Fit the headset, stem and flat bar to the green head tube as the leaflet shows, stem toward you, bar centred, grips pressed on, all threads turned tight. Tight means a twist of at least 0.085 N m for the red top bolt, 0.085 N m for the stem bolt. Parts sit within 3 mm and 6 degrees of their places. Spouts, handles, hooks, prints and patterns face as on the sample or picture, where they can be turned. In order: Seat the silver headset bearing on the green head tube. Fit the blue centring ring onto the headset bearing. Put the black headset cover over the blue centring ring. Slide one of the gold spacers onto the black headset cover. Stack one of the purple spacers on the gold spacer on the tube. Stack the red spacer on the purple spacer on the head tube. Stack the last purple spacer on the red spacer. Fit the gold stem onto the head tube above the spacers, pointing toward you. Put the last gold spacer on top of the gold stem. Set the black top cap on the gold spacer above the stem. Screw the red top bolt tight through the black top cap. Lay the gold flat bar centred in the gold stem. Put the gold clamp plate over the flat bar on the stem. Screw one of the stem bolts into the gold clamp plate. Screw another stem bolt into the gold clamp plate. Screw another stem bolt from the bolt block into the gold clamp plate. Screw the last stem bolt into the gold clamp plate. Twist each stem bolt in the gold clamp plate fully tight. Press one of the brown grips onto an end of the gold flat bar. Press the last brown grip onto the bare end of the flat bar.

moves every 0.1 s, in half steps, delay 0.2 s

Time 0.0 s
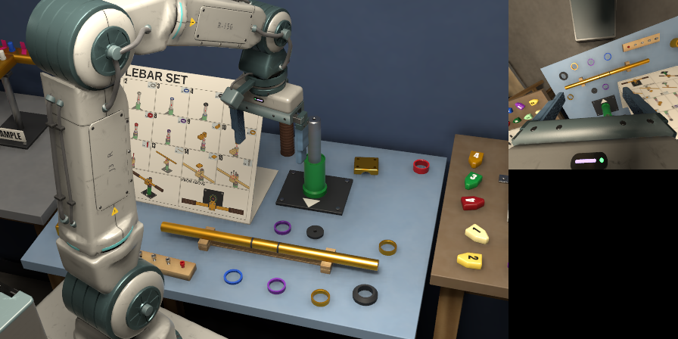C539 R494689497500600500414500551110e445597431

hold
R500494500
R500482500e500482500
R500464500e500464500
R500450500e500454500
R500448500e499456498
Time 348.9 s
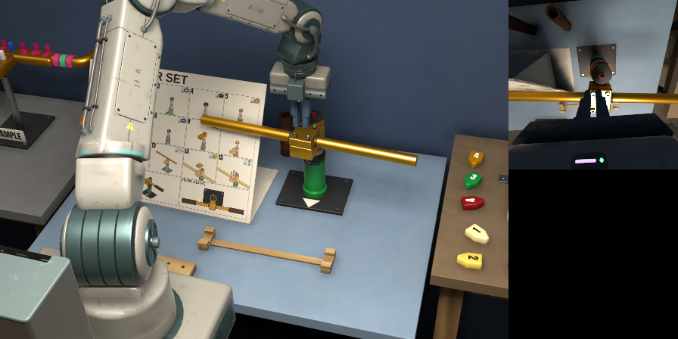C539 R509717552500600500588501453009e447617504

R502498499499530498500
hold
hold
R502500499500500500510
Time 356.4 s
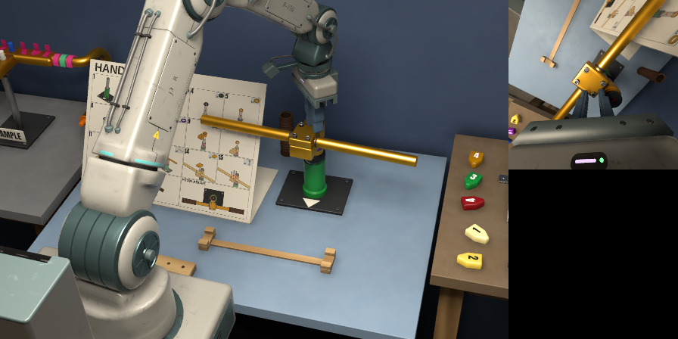C539 R515717549499600500463500593019e469610492

R497490499499492498500
R497480497499480498500
R492482494500456500500
R489494491500430500500
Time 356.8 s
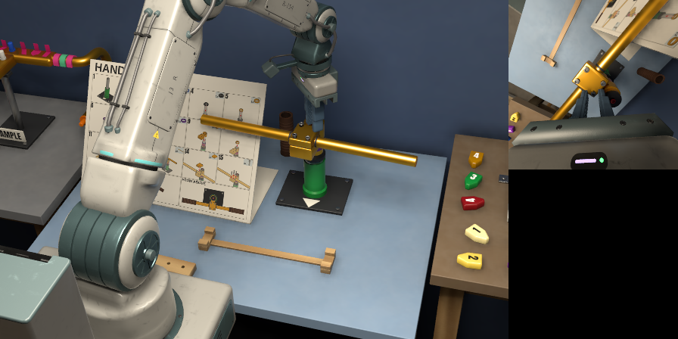C539 R515715549500600500457500590019e469608491

R484500491500410500500
R480500490500398500500
R479500488498394501500
R482500489498392501500
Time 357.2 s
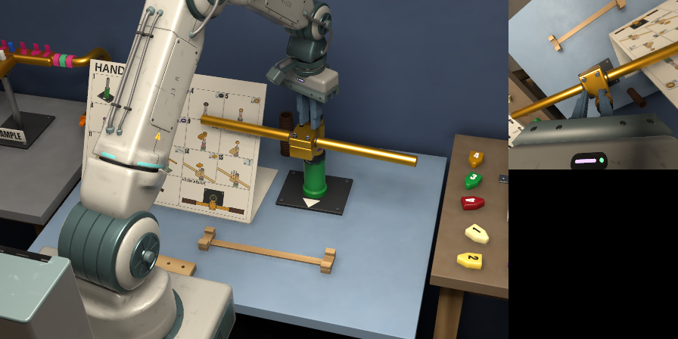C539 R512714548500600500419500559019e470606487

R482500489500392500500
R481500487500394500500
R482500489500398500500
R482500491498406501500
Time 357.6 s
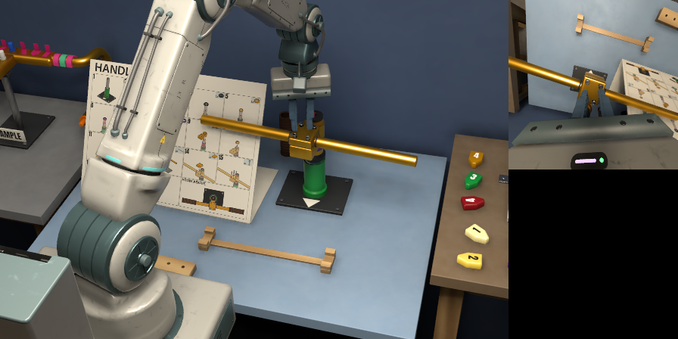C539 R508714545500600500401500486019e474604482

R487500494500426500500
R492500494500450500500
R497500497500474500500
R497500499
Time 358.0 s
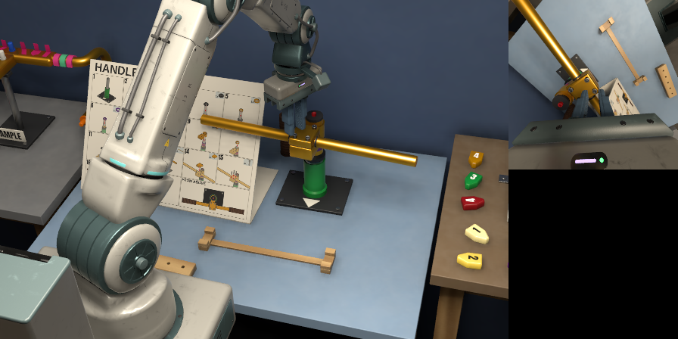C539 R505714544500600500427500432019e477603478

hold
hold
R500506500
R501514502
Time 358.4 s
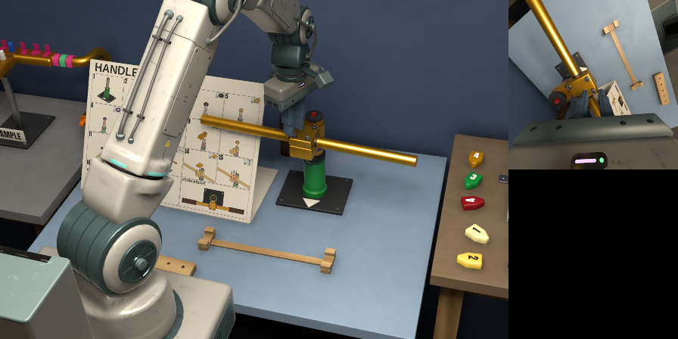C539 R505714543500600500432500427019e478602477

R500516500
R500510500
hold
R500502500500500500481
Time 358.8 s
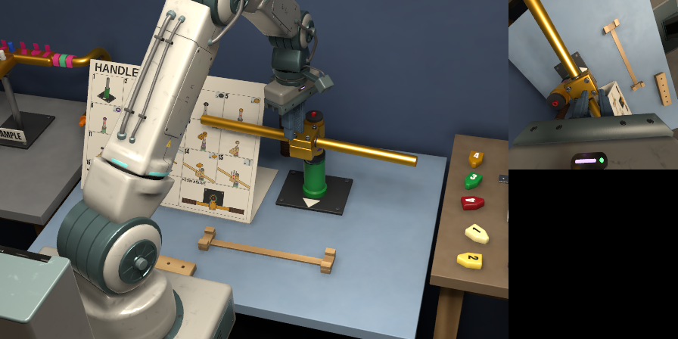C539 R505716543500600500432500427019e478603478

hold
hold
hold
R502500499500508500500
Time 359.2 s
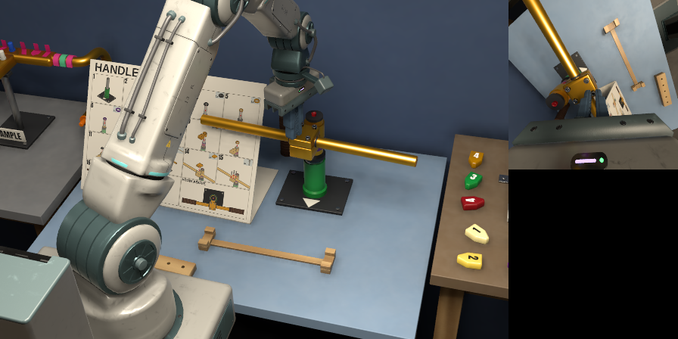C539 R505717543500600500432500427008e478604479

R502500499500550500500
R504500499500596500500
R503500497500620500500
R505500496500624500500
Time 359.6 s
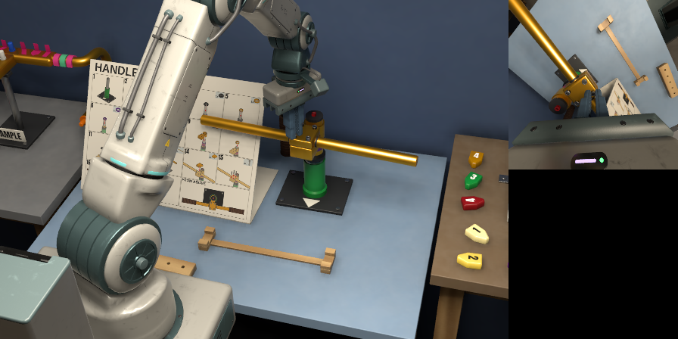C539 R505717543500600500417500444008e478603479

R504500494500626500500
R506500494500626500500
R505500496500626500500
R508500497500626500500
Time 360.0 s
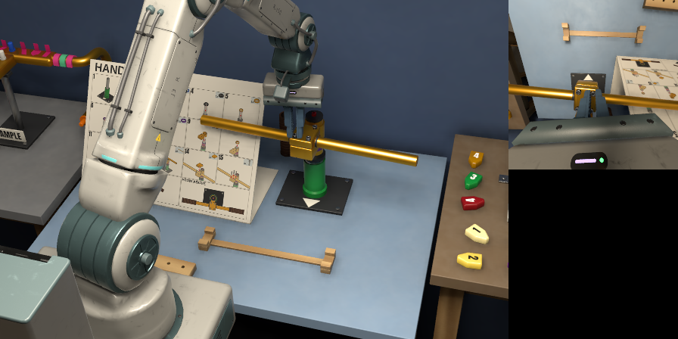C539 R505717543500600501408499539009e469603483

R506500498500626500500e460506526
R503500497500618500500
R503500497499578498500
R503500497497532499500
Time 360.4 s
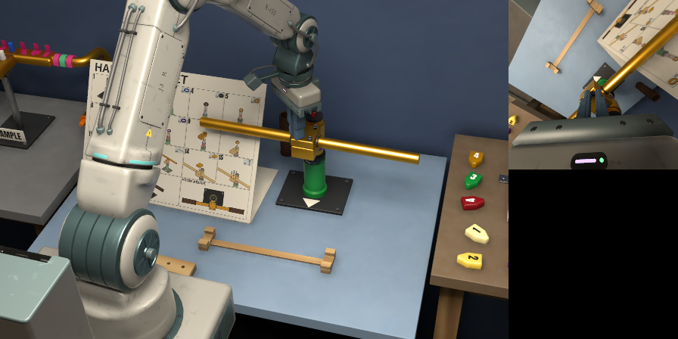C539 R506717543500600501462499592008e464603487

R503500497498506501500
hold
hold
R501500497499500498511
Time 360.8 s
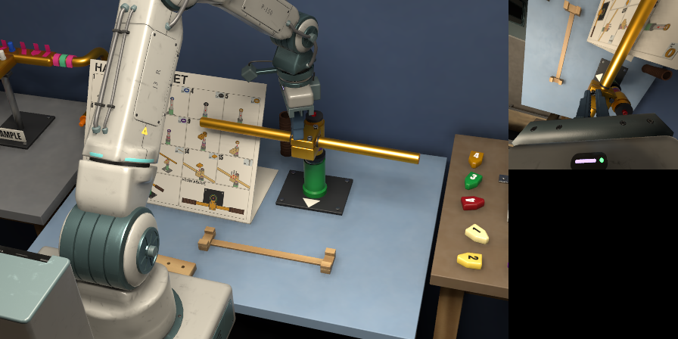C539 R507717543500600501485499599008e461604489

hold
hold
hold
hold
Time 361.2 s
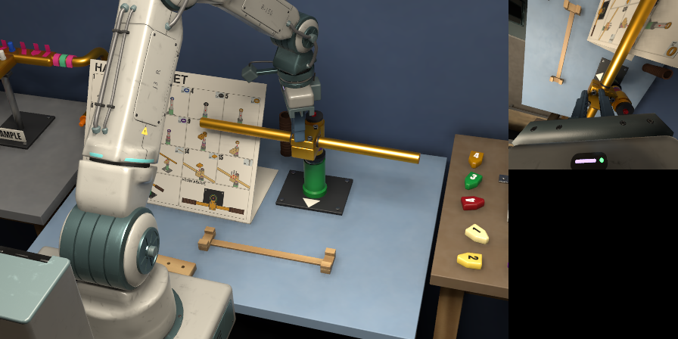C539 R507717542500600500485500599019e461604489

hold
R500490500500492500500
R501480502500480500500
R501482508500452500500
R502494512498426501500
R503500516498408501500
